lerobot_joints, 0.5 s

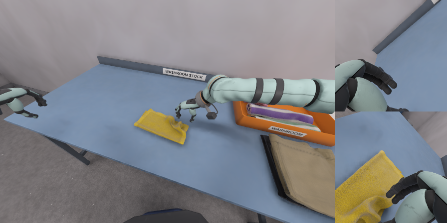R joints 96 72 -83 114 105 -50 20, 504 -125 913, -2 -3 -100, 53 85 -3, 44, tips 13 11 105, 18 68 106, 3 68 106. L joints 83 115 -70 122 92 -49 54, 500 402 1012, 18 0 -98, -98 1 -18, 36, tips 13 -15 105, 17 -63 105, 3 -63 105. Torso joints 178. Base. Head -6 34. Camera 190 -8 1295, 68 -8 -73, -10 -100 2
{"right_j1.pos": 95.9, "right_j2.pos": 71.5, "right_j3.pos": -83.4, "right_j4.pos": 114.0, "right_j5.pos": 104.8, "right_j6.pos": -50.3, "right_j7.pos": 19.9, "right_grip.pos": 55, "right_thumb_x.pos": 12.8, "right_thumb_y.pos": 10.8, "right_thumb_z.pos": 105.0, "right_index_x.pos": 17.9, "right_index_y.pos": 67.6, "right_index_z.pos": 105.5, "right_middle_x.pos": 3.0, "right_middle_y.pos": 67.6, "right_middle_z.pos": 105.5, "left_j1.pos": 83.1, "left_j2.pos": 114.7, "left_j3.pos": -69.8, "left_j4.pos": 121.5, "left_j5.pos": 91.9, "left_j6.pos": -49.3, "left_j7.pos": 53.9, "left_grip.pos": 44, "left_thumb_x.pos": 12.6, "left_thumb_y.pos": -15.3, "left_thumb_z.pos": 104.6, "left_index_x.pos": 17.4, "left_index_y.pos": -63.4, "left_index_z.pos": 105.3, "left_middle_x.pos": 3.4, "left_middle_y.pos": -63.4, "left_middle_z.pos": 105.4, "t1.pos": 178.5, "forward.pos": 0.0, "left.pos": 0.0, "turn_left.pos": 0.0, "pan.pos": -5.6, "tilt.pos": 34.4}

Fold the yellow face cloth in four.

{"right_j1.pos": 91.9, "right_j2.pos": 67.3, "right_j3.pos": -84.3, "right_j4.pos": 108.0, "right_j5.pos": 104.4, "right_j6.pos": -45.2, "right_j7.pos": 10.8, "right_grip.pos": 43, "right_thumb_x.pos": 12.9, "right_thumb_y.pos": 19.5, "right_thumb_z.pos": 104.0, "right_index_x.pos": 17.9, "right_index_y.pos": 61.5, "right_index_z.pos": 105.0, "right_middle_x.pos": 3.1, "right_middle_y.pos": 63.6, "right_middle_z.pos": 105.5, "left_j1.pos": 83.0, "left_j2.pos": 114.7, "left_j3.pos": -69.9, "left_j4.pos": 121.6, "left_j5.pos": 91.6, "left_j6.pos": -49.1, "left_j7.pos": 54.0, "left_grip.pos": 45, "left_thumb_x.pos": 12.7, "left_thumb_y.pos": -15.0, "left_thumb_z.pos": 105.1, "left_index_x.pos": 17.3, "left_index_y.pos": -63.7, "left_index_z.pos": 105.4, "left_middle_x.pos": 3.4, "left_middle_y.pos": -63.3, "left_middle_z.pos": 105.5, "t1.pos": 179.3, "forward.pos": 0.0, "left.pos": 0.1, "turn_left.pos": 0.0, "pan.pos": -5.6, "tilt.pos": 34.4}
